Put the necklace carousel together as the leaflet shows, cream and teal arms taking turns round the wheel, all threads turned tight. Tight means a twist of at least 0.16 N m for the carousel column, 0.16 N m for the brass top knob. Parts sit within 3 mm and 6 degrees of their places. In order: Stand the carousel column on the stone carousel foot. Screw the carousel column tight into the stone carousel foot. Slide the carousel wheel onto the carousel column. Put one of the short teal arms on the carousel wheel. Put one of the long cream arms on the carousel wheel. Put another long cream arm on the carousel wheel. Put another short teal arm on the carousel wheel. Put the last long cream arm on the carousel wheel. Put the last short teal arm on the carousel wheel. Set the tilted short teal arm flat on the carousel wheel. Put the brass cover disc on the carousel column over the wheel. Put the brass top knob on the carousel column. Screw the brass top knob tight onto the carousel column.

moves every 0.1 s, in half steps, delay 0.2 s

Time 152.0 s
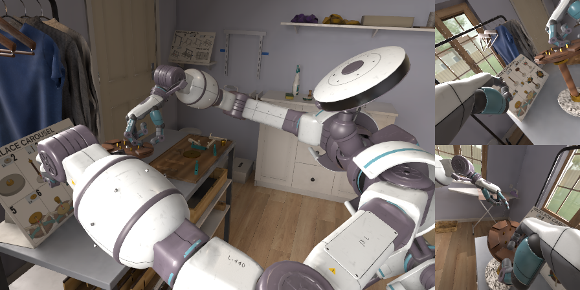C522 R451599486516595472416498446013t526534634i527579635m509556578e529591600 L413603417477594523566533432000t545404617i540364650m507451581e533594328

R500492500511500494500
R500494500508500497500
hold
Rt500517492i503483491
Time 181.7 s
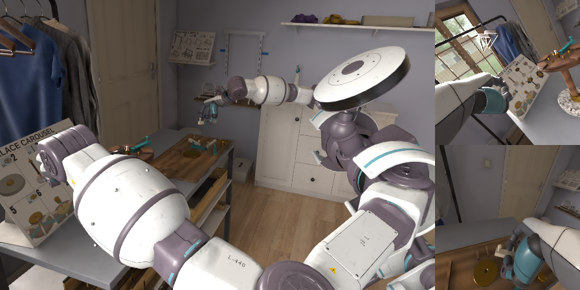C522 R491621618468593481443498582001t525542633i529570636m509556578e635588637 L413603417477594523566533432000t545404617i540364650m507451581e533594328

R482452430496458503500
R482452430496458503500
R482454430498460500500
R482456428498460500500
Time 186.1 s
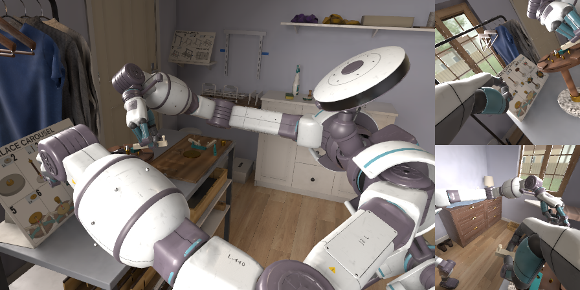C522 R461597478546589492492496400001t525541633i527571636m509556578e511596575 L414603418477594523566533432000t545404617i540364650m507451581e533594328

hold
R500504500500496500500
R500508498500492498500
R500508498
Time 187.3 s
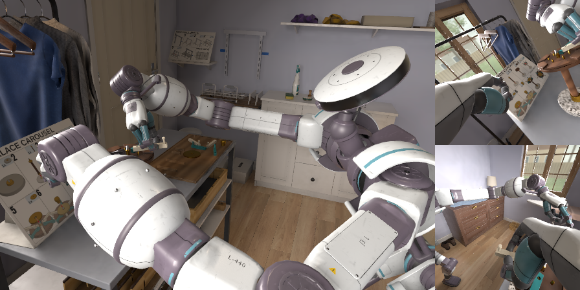C522 R461599477546588494495496400002t525541633i527571636m509556578e511597574 L413603417477594523566533432000t545404617i540364650m507451581e533594328

R502514500501500504500
R502516500500500510500
R502514502499500518500
R504512501499500518500
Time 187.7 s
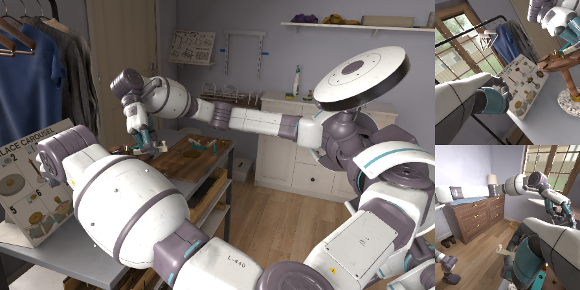C522 R461602477544590495496496400002t525541633i527571636m509556578e511598575 L413603417477594524566533432000t545404617i540364650m507451581e533594328

R502510502498500514500e512498520
R502506500497500509500
hold
hold
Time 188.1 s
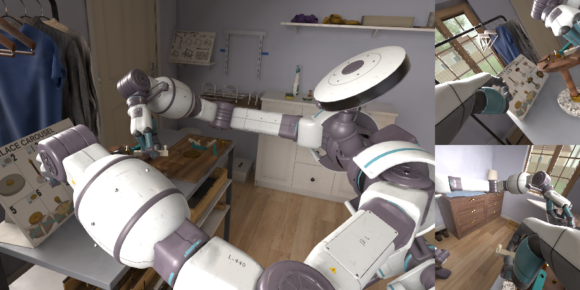C522 R461604477534594494497495400002t525541633i527571636m509556578e513598578 L413603417477594524566533432000t545404617i540364650m507451581e533594328

hold
Rt501504498i501496497
Rt500501499i500498499
Rt500499500i500501500
hold
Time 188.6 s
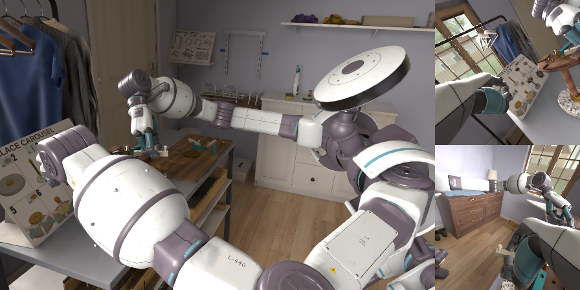C522 R461604477534594494497495400002t525541633i527571636m509556578e513598579 L413603417477594523566533432000t545404617i540364650m507451581e533594328

Rt500499500i500501500
Ri500501500
Rt500497500i499503500
Rt500493501i499509499m500499504
Rt500492500i499510499m500499507
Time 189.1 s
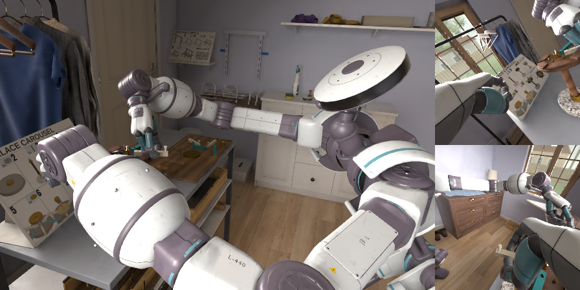C522 R461604477534594494497495400005t525539633i527573636m509556578e513598579 L413603417477594523566533432000t545404617i540364650m507451581e533594328

Rt499495500m500500507
Rt499500500m500500508
Rm500500507
Rm500499506
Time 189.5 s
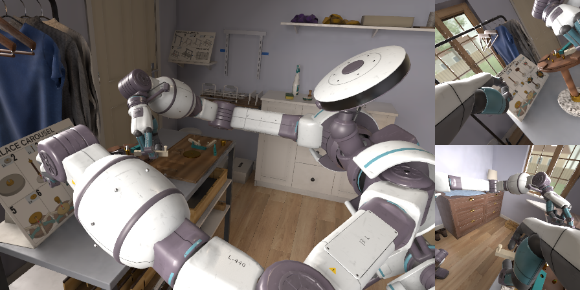C522 R461604477534594494497495400017t524532633i526583635m509555585e513598579 L413603417477594523566533432000t545404617i540364650m507451581e533594328

hold
R500496500t501500500
R500478500
R501458504502502500500
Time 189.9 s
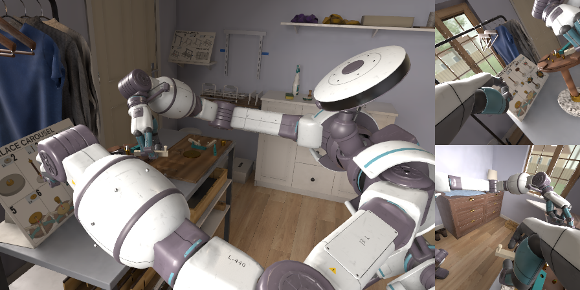C522 R461604477534594494497495400015t524533633i526583635m509554592e513598579 L413603417477594523566533432000t545404617i540364650m507451581e533594328

R507456527502508500500
R513468555500516500500
R521496586500524500500e555504586
R524518603500528500500e575512605
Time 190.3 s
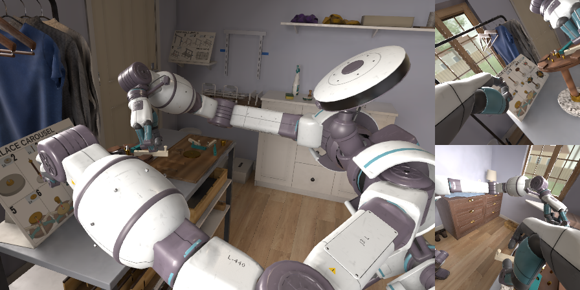C522 R462597480534594494493496400015t525533633i526583635m509554592e516595582 L413603417477594524566533432000t545404617i540364650m507451581e533594328

R525530611500532500500e586518609
R525532609500532500500e593520604
R526530607500532500500e598516597
R527530609500532498500e600512588
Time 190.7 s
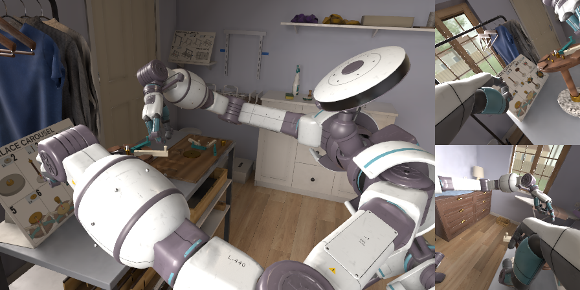C522 R466601501531594487473496404015t525533633i526583635m509554592e532598603 L413603418477594524566533432000t545404617i540364650m507451581e533594328

R527530609500532498500e601506580
R527530609502532498500
R527532609502532500500
R527530609500530500500
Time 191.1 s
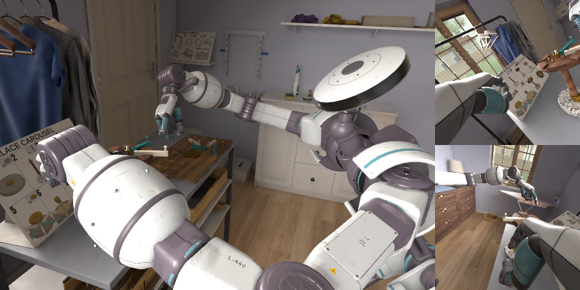C522 R472607522528594480452496413015t525533633i526583635m509554592e553600620 L413603417477594524566533432000t545404617i540364650m507451581e533594328

R527530609500530500500
R527530609500532498500e609488546
R525530609502532498500e613482542
R527532609502532500500
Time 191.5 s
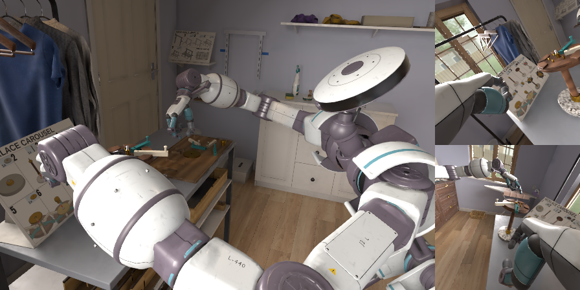C522 R477613544523594475434496425015t525533633i526583635m509554592e576600631 L413603417477594524566533432000t545404617i540364650m507451581e533594328

R527532609502532500500
R527532609500532500500
R526530607500532498500
R526530607502532498500
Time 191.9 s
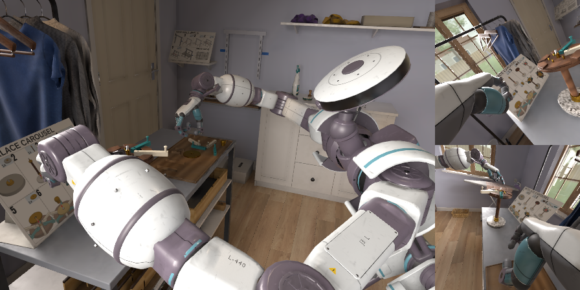C522 R482619566518594471418497442015t525533633i526583635m509554592e598596637 L413603417477594524566533432000t545404617i540364650m507451581e533594328

R526530607502532500500
R526532607502532500500
R528532607500532500500e581476500
R528530607500532500500
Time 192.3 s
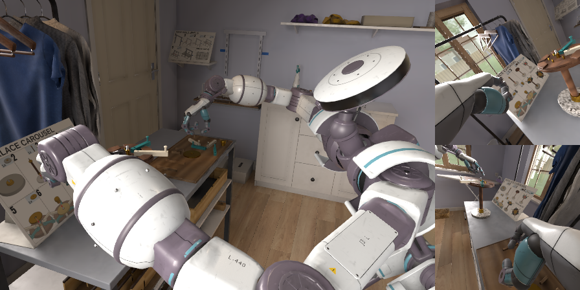C522 R488626588511594467407498462015t525533633i526583635m509554592e617590639 L413603417477594524566533432000t545404617i540364650m507451581e533594328

R527530609500532500500
R527532609502532500500
R526532607502532500500
R526530607502532500500
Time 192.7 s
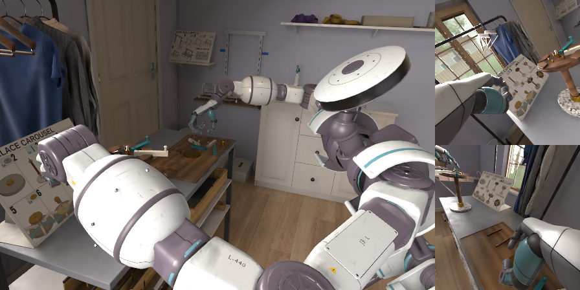C522 R493632610504594465401498484015t525533633i526583635m509554592e631586638 L413603417477594524566533432000t545404617i540364650m507451581e533594328

R528530607500532498500e541488493
R528530607500532498500
R526532607502532500500
R526532605502532500500
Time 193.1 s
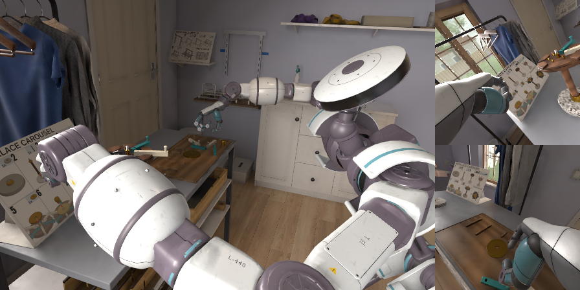C522 R499638632497594465400499506015t525533633i526583635m509554592e640583636 L413603417477594524566533432000t545404617i540364650m507451581e533594328

R524536593502528500500
R521540578502524500500
R510542549502514500500
R503540520500506500500
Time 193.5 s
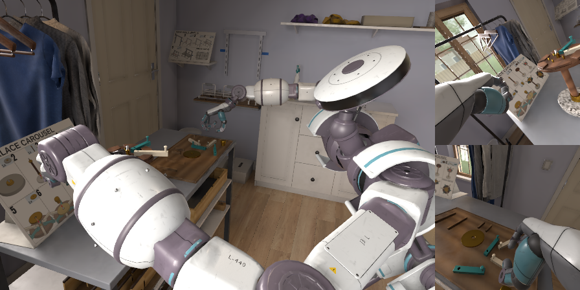C522 R504645652490594467404500527015t525533633i526583635m509554592e644580635 L413603417477594524566533432000t545404617i540364650m507451581e533594328

R498526502
hold
R500500498502500500500
hold
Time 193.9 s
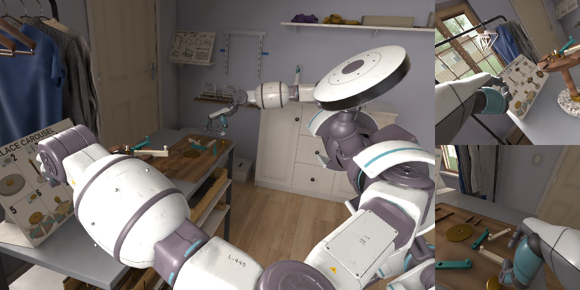C522 R505651656489594467405500531015t525533633i526583635m509554592e643580635 L413603417477594523566533432000t545404617i540364650m507451581e533594328

R500500500
R496504490500502500500
R490508475500504500500
R482514456500506500500e494500501
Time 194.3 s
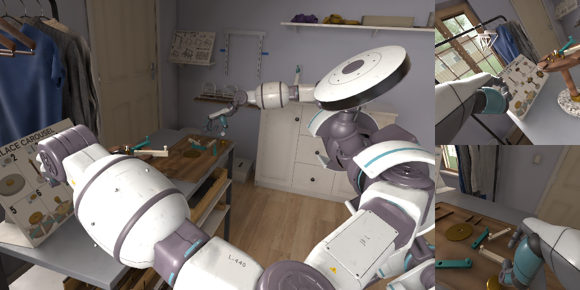C522 R505652656489594468405500531015t525533633i526583635m509554592e643580635 L413603417477594523566533432000t545404617i540364650m507451581e533594328

R478520441500508500500
R478526441500508500500
R484530454502506500500
R489532473500504500500t500501500
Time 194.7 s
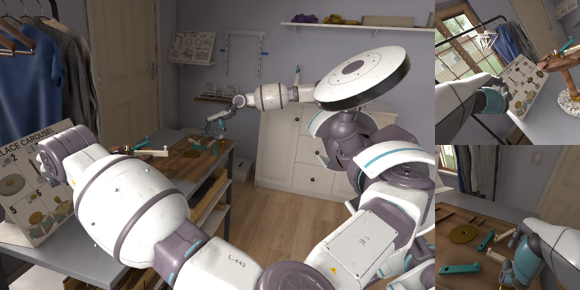C522 R501655647487594468407500536015t525533633i526583635m509554592e642579635 L413603417477594523566533432000t545404617i540364650m507451581e533594328

R494530489500502500500t500503499i501497499m500500499
R500524498t499501500i500499500m499500501
Rt500502499i500498499m499500500
Rt501506498i501494498m500500497
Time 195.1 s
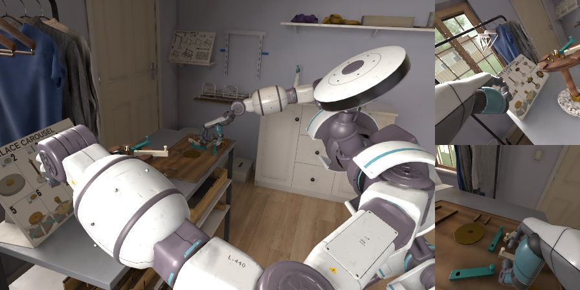C522 R499661642487594469408500538013t525535633i526582635m509554592e639579636 L413603417477594523566533432000t545404617i540364650m507451581e533594328

R500500500t500499500i500500501m500500501
Rt500501500i500498500m501500500
Rt499498501i499501501m500500502
Rt499503501i500496501
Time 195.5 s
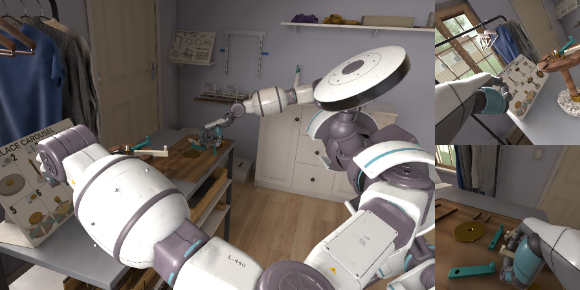C522 R499662642487594469408500538009t525537632i526579634m508554592e639579636 L413603417477594523566533432000t545404617i540364650m507451581e533594328

Rt500503501
Rt500504500i500495500
Rt500503500i500495500
Rt500503500i501495500
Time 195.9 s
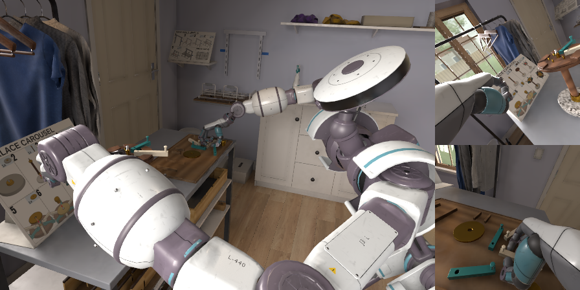C522 R499662642487594469408500538005t524539633i526576636m508554593e639579636 L413603417477594523566533432000t545404617i540364650m507451581e533594328

Rt500503500i501495500
Rt501503498i501496497m500500499
R500500500t501508496i501492495m500500496
Rt502512494i502488493
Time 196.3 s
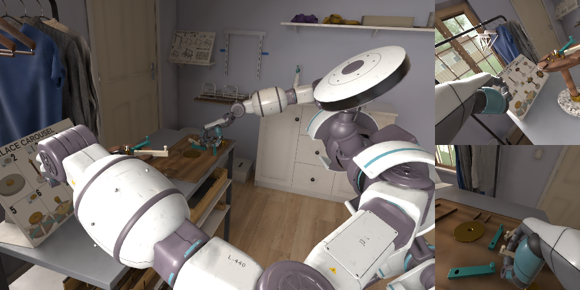C522 R499662642487594469408500538001t524541634i527572636m508554593e639579636 L413603417477594523566533432000t545404617i540364650m507451581e533594328

Ri502489494m500500496
Rt502513494i503487493m500500496
Rm500500496
Rm500500496
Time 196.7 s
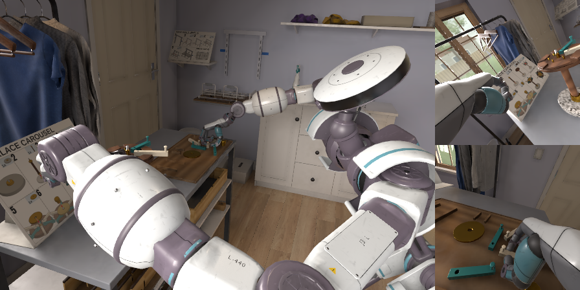C522 R499662642487594469408500538000t524542632i527571635m509554588e639579636 L413603417477594523566533432000t545404617i540364650m507451581e533594328

Rm500500496
hold
R500496500m500500496
R500476500
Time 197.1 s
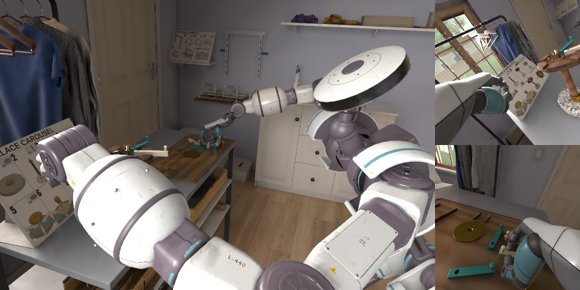C522 R499662642487594469408500538000t524543632i529571635m509554583e639579636 L413603417477594523566533432000t545404617i540364650m507451581e533594328

R499454496
R492438479m500502499
R484436456500502500500
R471442426498502500500e492500501
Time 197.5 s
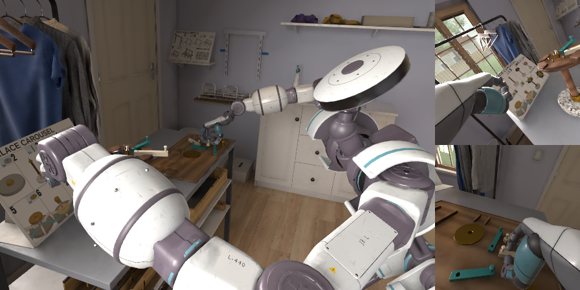C522 R499656642487594469408500538000t524543632i529571635m509554579e641577635 L413603418477594523566533432000t545404617i540364650m507451581e533594328

R466452406498502500500e485510505
R460458395498502500500
R460456395498504500500
R462458395496504501500
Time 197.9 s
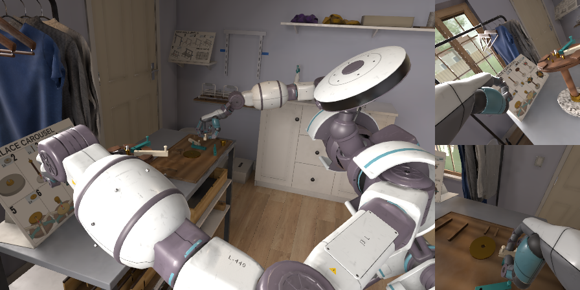C522 R493645626486594468408500540001t524543632i529571635m509556579e638578636 L413603417477594523566533432000t545404617i540364650m507451581e533594328

R462456395
R460456395496502503500
R460456395
R460458395498504500500
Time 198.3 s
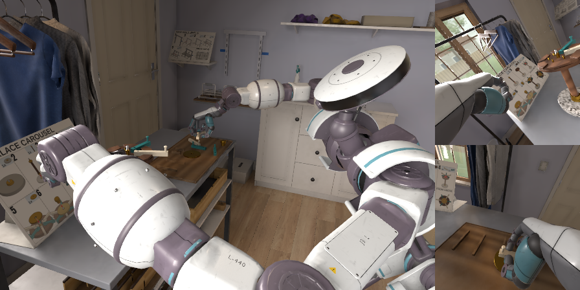C522 R485636605485593467409500542001t524543632i529571635m509556579e629582638 L413603417477594523566533432000t545404617i540364650m507451581e533594328

R462458395498504500500
R462458395t503512495
R462456397498502500500
R460456395498502500500
